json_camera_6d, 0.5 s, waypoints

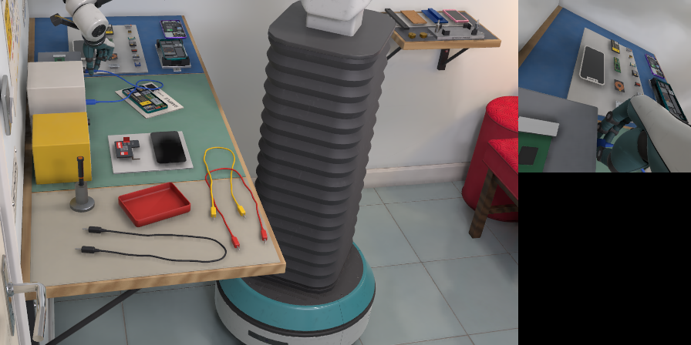R -494 -305 2120, -21 81 55, 10 -54 83, 6, tips 12 35 124, 25 53 126, 5 58 125, -11 43 56, -22 42 51. Base. Camera 1020, 8 -83 -56
{"arm": {"position": [-0.494, -0.305, 2.120], "rotation": [-0.973, -0.229, -0.031, 0.100, -0.541, 0.835], "gripper": 0.006, "thumb": [0.012, 0.035, 0.124], "index": [0.025, 0.053, 0.126], "middle": [0.005, 0.058, 0.125], "ring": [-0.011, 0.043, 0.056], "little": [-0.022, 0.042, 0.051]}, "base": [0.000, 0.000, 0.000]}

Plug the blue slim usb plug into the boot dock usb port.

{"arm": {"position": [-0.500, -0.305, 2.114], "rotation": [-0.971, -0.236, -0.047, 0.099, -0.567, 0.818], "gripper": 0.000, "thumb": [0.018, 0.060, 0.114], "index": [0.021, 0.040, 0.120], "middle": [0.005, 0.047, 0.120], "ring": [-0.011, 0.043, 0.056], "little": [-0.022, 0.042, 0.052]}, "base": [0.000, 0.000, 0.000]}
